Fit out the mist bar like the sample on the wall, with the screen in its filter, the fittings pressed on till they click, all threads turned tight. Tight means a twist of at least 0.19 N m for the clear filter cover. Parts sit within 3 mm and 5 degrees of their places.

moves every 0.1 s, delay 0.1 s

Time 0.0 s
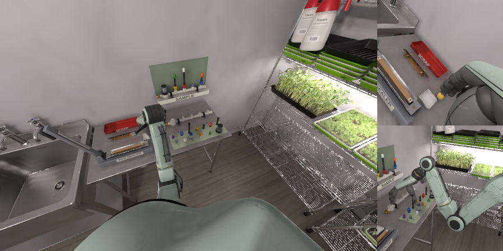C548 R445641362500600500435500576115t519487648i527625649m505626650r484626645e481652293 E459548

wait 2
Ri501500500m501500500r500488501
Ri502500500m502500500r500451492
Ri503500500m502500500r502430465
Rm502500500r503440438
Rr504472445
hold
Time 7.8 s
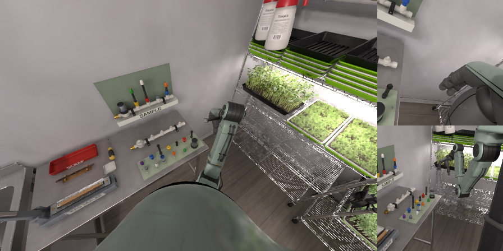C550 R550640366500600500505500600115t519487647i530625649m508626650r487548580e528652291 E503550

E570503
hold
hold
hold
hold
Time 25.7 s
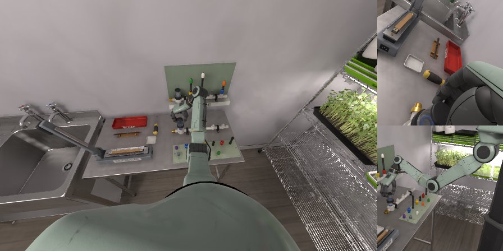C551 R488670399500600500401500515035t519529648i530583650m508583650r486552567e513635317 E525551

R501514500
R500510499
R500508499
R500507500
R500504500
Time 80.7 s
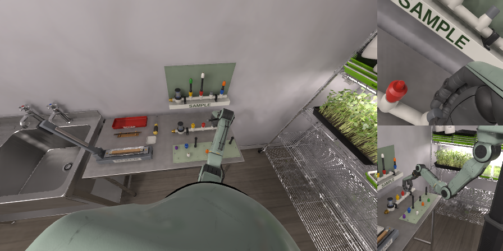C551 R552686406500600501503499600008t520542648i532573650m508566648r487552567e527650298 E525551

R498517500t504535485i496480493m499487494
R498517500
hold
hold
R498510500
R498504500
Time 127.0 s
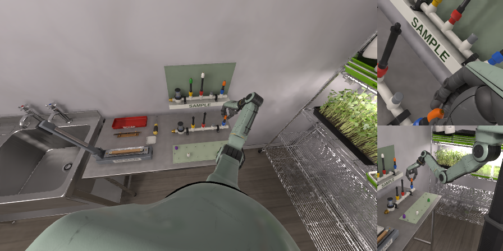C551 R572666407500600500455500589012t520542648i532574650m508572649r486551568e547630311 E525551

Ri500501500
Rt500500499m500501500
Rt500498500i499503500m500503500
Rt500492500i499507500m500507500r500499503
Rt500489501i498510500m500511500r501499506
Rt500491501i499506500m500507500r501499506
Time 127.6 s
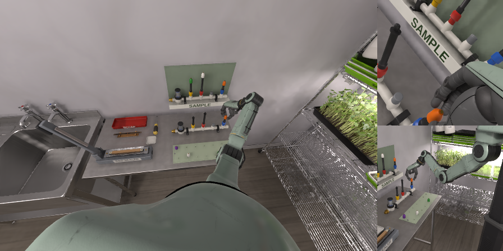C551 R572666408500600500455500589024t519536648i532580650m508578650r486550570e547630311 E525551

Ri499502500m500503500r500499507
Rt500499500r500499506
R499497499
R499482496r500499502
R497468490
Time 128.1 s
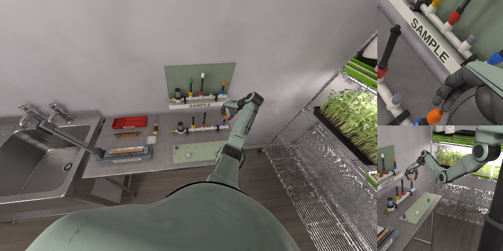C551 R571663407500600500455500589035t519530648i531584650m508584650r486549579e547630311 E525551

R493474476
R489490461
R488507454
R488519452
R487527452
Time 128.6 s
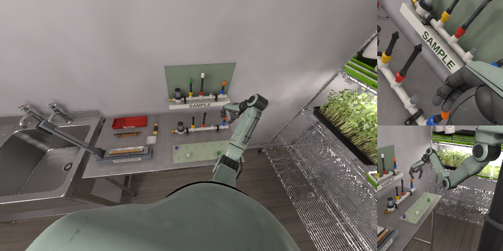C551 R566659387501600501455500589035t519530648i531584650m508584650r486548579e543643298 E525551

R487528452
R487528452
R487528452
R487529453
R488531455
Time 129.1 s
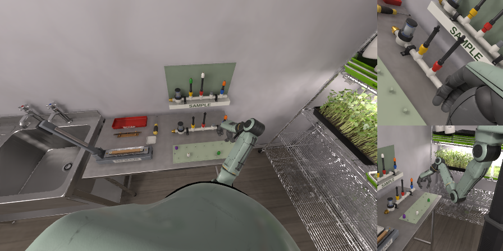C551 R559673364501600501455499589035t519530648i531584650m508584650r486548579e534656281 E525551

R491533466
R495533481
R498523492
R499509498
hold
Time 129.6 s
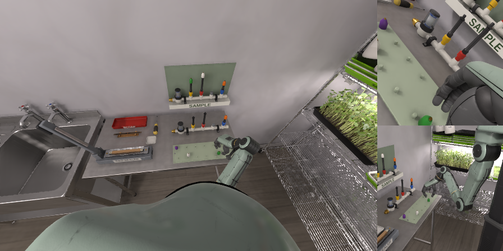C551 R556687351500600500455500589035t519530648i531584650m508584650r486548579e524663265 E525551

R500500500
R500501500i500499500
R500508501t500504500i500496500m500496500
R499518501t500507500i500492500m500492500
R499521501t500510500i500490500m500490500
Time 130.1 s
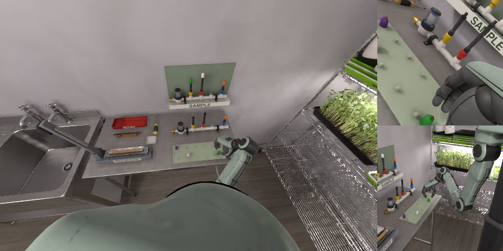C551 R556690352500600500455500589031t519531648i531581650m508581650r486548579e524663265 E525551

R499519500t500510500i500489500m500489500
R499512499t500501500i500499500m500499500
Rt501504499i499498499m500499499r500500498
Rt501508497i499497498m499498498r500500496
Rt501507498
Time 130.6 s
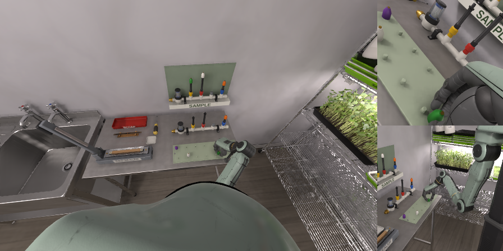C551 R555696352500600500455500589015t520539648i531573650m508573649r486548577e522664262 E525551

Rt501507498i499495499m500496499r500500496
Rr500500497
R500499501m500497499r500501497
R497488505r500501497
R491474510
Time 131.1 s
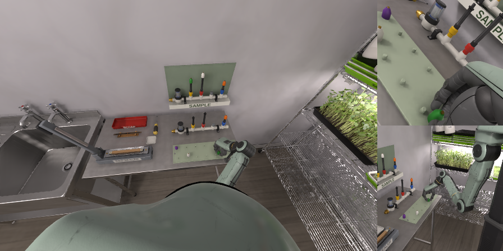C551 R555696352500600500455500589014t520540648i530573650m508572649r486549573e522664263 E525551

R483468519t500506498r500501497
R475469527
R471470532
R471472533r500501498
R471472533
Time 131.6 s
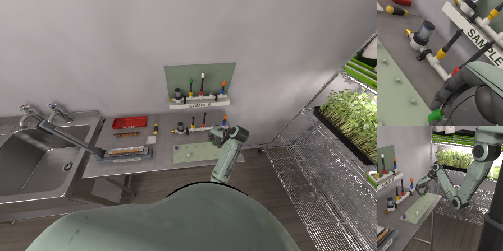C551 R544679365501600500455501589014t519539648i530572650m508572649r486550569e524661272 E525551

R471471532
R471471532
R472471533
R471471533
R471471532
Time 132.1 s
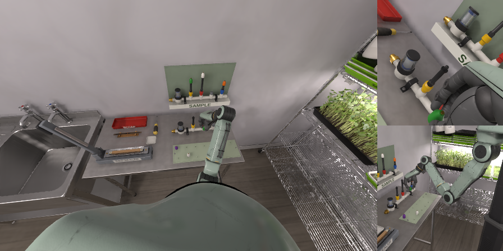C551 R528663383501600499455501589014t519539648i530572650m508572649r486551568e523654289 E525551

R471471532
R472472532
R476482527t501508498r500501500
R482494520t501509498i499495498m500497499
R490501510t501511498i499494498m500496499
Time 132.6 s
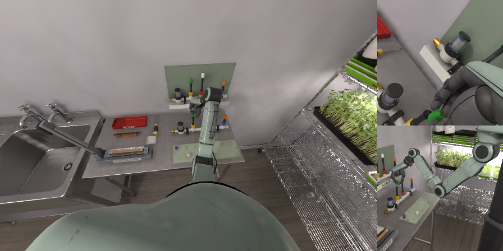C551 R514651400501600499455501589014t519539648i530572650m508572649r486551568e519644306 E525551

R497500503t501509498i500495498m500497499
Rt501507498
Rt501506498i499496499
R501501500t501508498
R500505501t502516495i498492497m500493497r500499501
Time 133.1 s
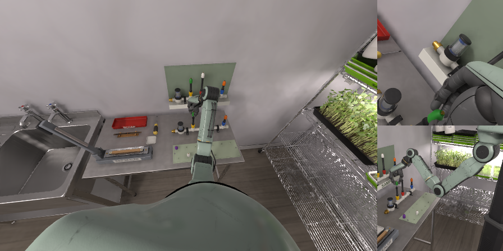C551 R512651401500600500455500589014t519540648i531573650m508572649r486552568e518643308 E525551

R499509502t503525491i498487495m499489495
R499510501i498486495
R500509500t503525490m499488495r500501499
R501509499t503525491
R502510499i498486495
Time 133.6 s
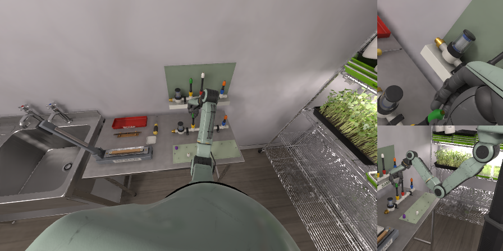C551 R512656402500600500455500589012t519541648i531572650m507571649r486552568e518645306 E525551

R501512499t503526490i498485495m500488495
R501515499t503530488i497483494m500486494
R500518500t504533485i496482493m500485493
R500519500t505535484i496482493m499483492
Rm499484492
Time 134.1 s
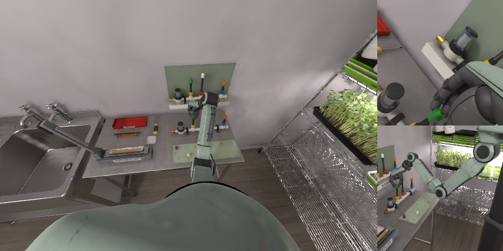C551 R512658403500600501455499589010t519542647i531571649m508571649r486552567e518646305 E525551

hold
R501517501498500500500
hold
R500516500
R500511500
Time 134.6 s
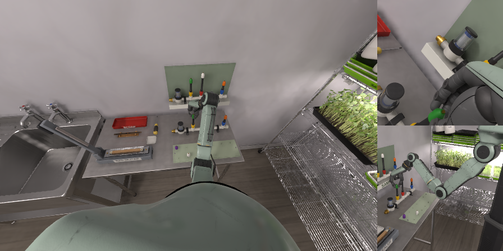C551 R512658403500600502455498589010t519542647i531571649m508571648r486552567e518646305 E525551

R500505500
R500501501
R500499500
R500498500
Rt505534485
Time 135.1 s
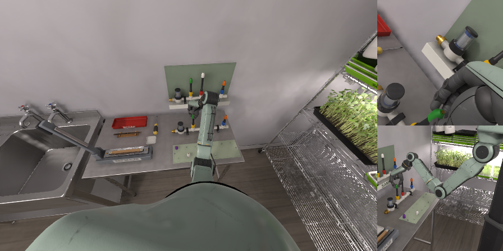C551 R512658402500600500455500589011t519542647i531572650m508571649r486552567e518646305 E525551

Rt504527489i497486495m499487494r500500499
Rt504530487i497484494m499486493
Rt504527489i497486495m499487494
Rt502512497i499494498m500495498r500500501
Rt500499500i499500500m501500500r500500501
Ri500501500m501501500
hold
Rt500500499i500501500m500501500
Rt500499500i500502500m500502500
Rt500494500i499506500m500506500r500499502
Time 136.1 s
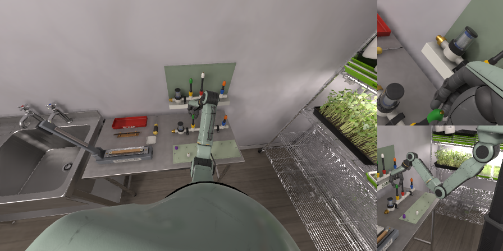C551 R512657402500600500455500589017t519539648i532575650m508574650r486552567e518645305 E525551

Rt501489500i499510499m500511499r500497507
Rt501491501i499507500m500508500r500497508
Rr500498508
Rt500499501r500499505
R500499499r500500504
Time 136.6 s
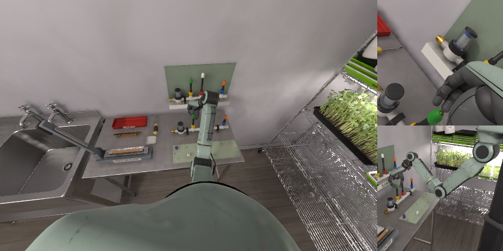C551 R512657402500600500455500589036t519529649i531583650m508584649r486548577e518645305 E525551

R500487497
R499471493
R497469480
R495479464
R493495454
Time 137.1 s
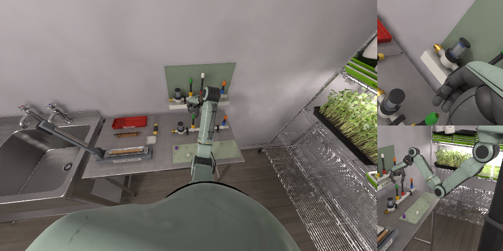C551 R511646393500600501455499589036t519529649i531583650m508584649r486549580e518646304 E525551

R492510451
R492519450
R493522451
R493524453
R493527454
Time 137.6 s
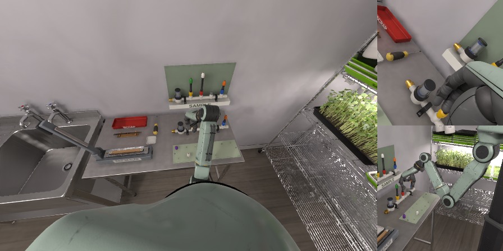C551 R507653369500600501455499589036t519529649i531583650m508584649r486549580e515657287 E525551

R494534458
R495539465
R496544473
R497548481
R498545488
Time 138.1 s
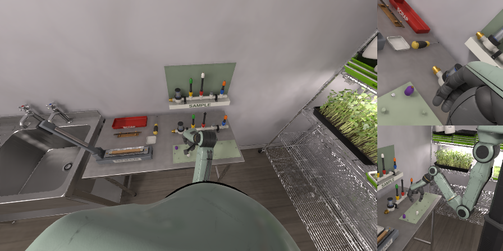C551 R504677349500600500455500589036t519529649i531583650m508584649r486549580e509666253 E525551

R499536494
R500522498
hold
R500501500
hold
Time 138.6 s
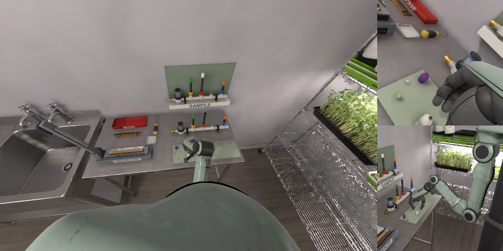C551 R503687348500600500455500589036t519529649i531583650m508584649r486549580e508666246 E525551

Rt500502500i500499500
R499508500t500505500i500495500m500496500
R497518501t500508500i500492500m500493500
R498521500t500510500i500490500m500490500
R499518500t500510500i500492500m500489500
R500511500t500504500i500494500m500495500
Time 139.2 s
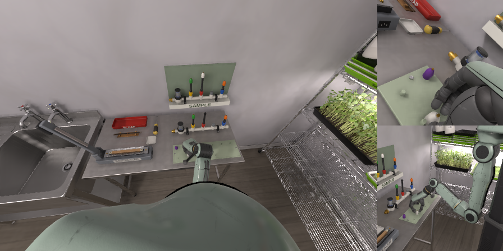C551 R503695348500600500455500589015t519539649i531573650m508574650r486549580e507666243 E525551

Rt500500499i500499500m499500500
R500501500t501506498i499497499m500500499r500500499
Rt501511496i499496498m500497498r500500496
Rt501511497i499495498
Rt501509498r500500496
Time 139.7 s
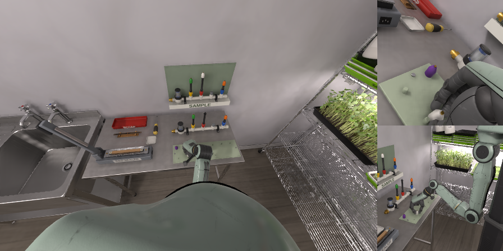C551 R503696348500600500455500589014t519540648i531573650m508573649r486549577e507666243 E525551

R500499500r500500497
R501485502r500500497
R502467505r500501497
R507457513t501510497i499494498m500496499r500501497
R512456522t501511497i499493498r500501497
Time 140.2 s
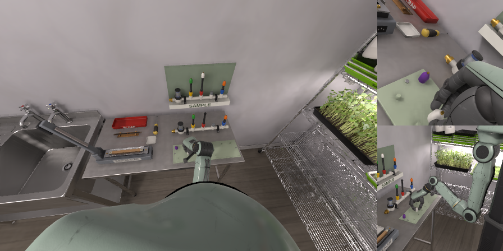C551 R504684351500600501455500589014t519540649i531573650m508573649r486549572e508666250 E525551

R516460531t502512496m500495498r500501497
R519464538r500501497
R520467540r500501498
R521468540
R521469540
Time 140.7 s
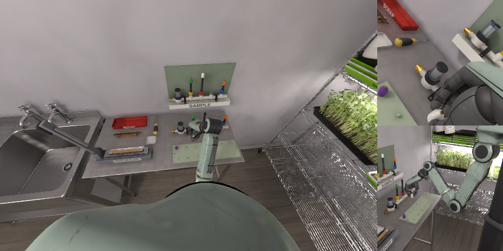C551 R513667368500600500455500589013t520540648i531573650m509572649r486551568e514662273 E525551

R521468540
R520468540
R520468540
R520469540
R520469539
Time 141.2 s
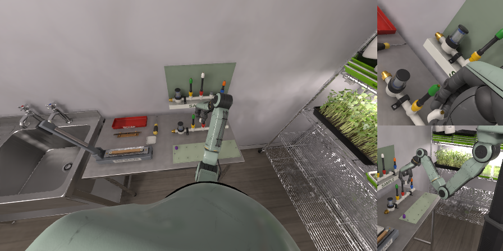C551 R525649390500600499455501589013t520540648i531573650m509572649r486551568e523648300 E525551

R517479533
R514492526
R508500514
hold
hold
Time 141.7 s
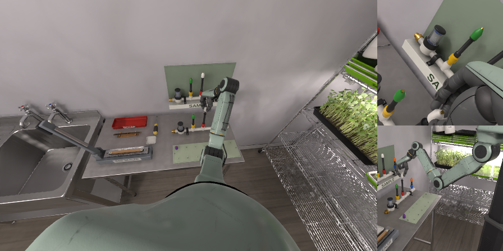C551 R532642404500600500455500589013t520540648i531573650m509572649r486551568e529636313 E525551

hold
R500500500
R500502501t502519494i498489496m499492497r500500501
R499507500t504531488i497483494m499486494
R498511499t505537484i496480492m498483492
